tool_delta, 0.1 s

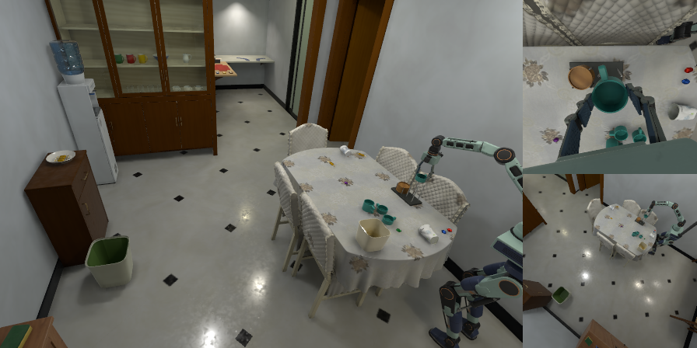R 1215 1034 1647, -1 100 0, 53 0 -85, 71. Base. Camera 2031, 3 55 83, 100 -6 0

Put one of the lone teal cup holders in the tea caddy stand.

R503501518500500500492 B500500500
